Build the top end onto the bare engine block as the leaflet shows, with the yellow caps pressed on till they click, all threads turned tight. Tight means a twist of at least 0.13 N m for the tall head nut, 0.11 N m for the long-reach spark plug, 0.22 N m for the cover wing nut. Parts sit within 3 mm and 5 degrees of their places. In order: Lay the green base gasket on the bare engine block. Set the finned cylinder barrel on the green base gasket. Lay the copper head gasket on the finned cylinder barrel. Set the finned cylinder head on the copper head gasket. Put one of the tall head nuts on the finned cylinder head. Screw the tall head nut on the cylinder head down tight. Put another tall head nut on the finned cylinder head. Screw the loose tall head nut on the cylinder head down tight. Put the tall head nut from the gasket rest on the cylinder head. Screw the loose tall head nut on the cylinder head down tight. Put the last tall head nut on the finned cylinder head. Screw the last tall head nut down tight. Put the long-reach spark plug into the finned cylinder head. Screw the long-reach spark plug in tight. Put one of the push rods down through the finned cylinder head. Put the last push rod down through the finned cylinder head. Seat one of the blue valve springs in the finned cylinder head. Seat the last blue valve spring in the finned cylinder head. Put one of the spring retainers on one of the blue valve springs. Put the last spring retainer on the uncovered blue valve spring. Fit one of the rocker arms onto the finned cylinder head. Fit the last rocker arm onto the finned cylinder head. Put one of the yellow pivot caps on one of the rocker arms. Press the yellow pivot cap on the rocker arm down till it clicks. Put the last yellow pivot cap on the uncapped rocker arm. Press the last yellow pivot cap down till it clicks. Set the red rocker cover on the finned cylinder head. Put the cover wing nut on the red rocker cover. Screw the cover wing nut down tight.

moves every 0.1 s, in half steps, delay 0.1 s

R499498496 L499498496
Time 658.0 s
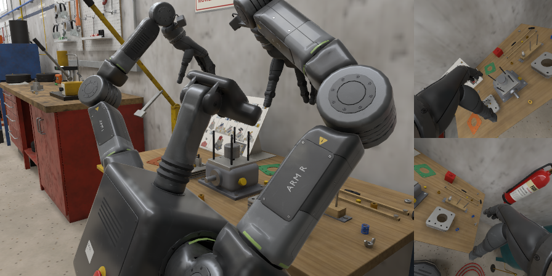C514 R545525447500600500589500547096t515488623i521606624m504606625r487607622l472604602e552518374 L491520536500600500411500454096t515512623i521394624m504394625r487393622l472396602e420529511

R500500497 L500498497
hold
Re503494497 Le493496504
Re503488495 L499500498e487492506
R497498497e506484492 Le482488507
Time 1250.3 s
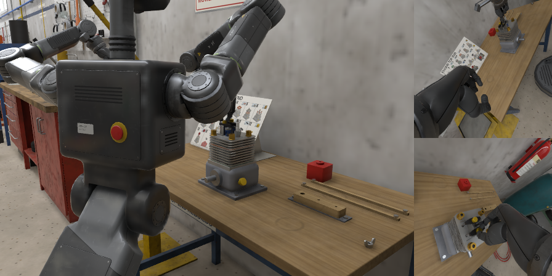C514 R514554548500600500597500476000t515536624i516558626m506544570r490540562l479540556e538472504 L409528603500600500400500493012t517472606i517433608m506457574r490460566l479461559e336508553

Rm500500497r500501498l500500498
hold
R502500499
R502498499
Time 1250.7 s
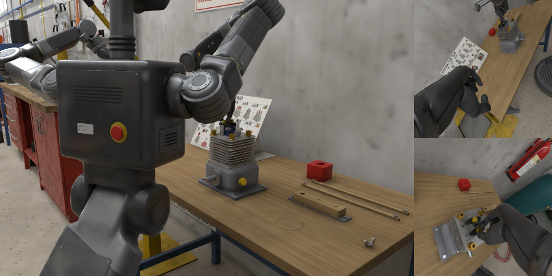C514 R514554548500600500597500476000t515537625i516559626m506544567r490541559l479540554e538472504 L409528603500600500400500493012t517472606i517433608m506457574r490460566l479461559e336508553

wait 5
Rt501503499i501496499
Rt500499500i500501500
hold
Rt500498500i500501500
Rt500498500i500502500
R501500497t500497500i499503500
Rt500494500i499506499m500500502r500500502l500500502
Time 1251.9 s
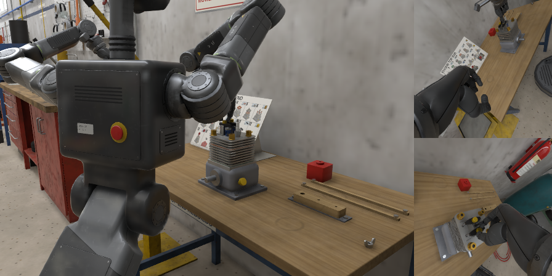C514 R514554548500600500597500476003t515534625i516561626m506544567r490541559l479540554e538472503 L409528603500600500400500493012t517472606i517433608m506457574r490460566l479461559e336508553

Ri499504499m500499504r500498503l500498503
Rt500497500i500502500m500498504r500498503
Rm500499503r500499503l501499503
Ri500499500m500500502
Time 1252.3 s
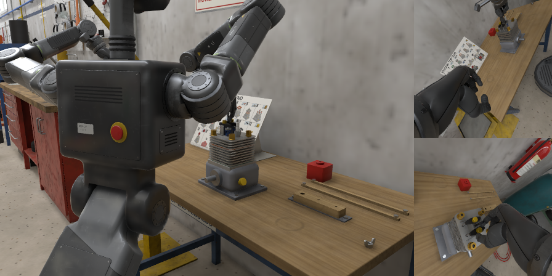C514 R514554548500600499597500476009t515530625i515565626m507542571r490539563l479538557e538472504 L409528603500600500400500493012t517472606i517433608m506457574r490460566l479461559e336508553

Rr500500502
Rm500501502r500500502l500500501
hold
Rr500501501l500501501
R501496497
R501484497m500500501
R504468498t500497500i500502500
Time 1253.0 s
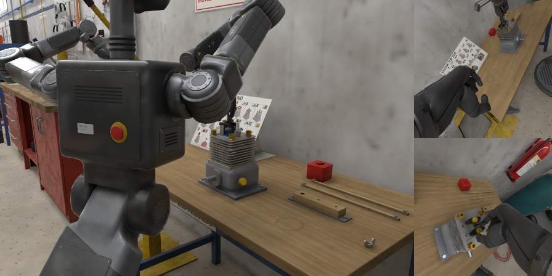C514 R514554548500600499597500476009t515530625i515564625m507543574r490540566l479539559e538472503 L409528603500600500400500493012t517472606i517433608m506457574r490460566l479461559e336508553

R521442501500494500500t500492500i500508500
R540420505500488500500t500487500i500513500
R562410508502484499500t501484500i500517500e529476441
R575414508500482500500t501482500i500517500e533482440
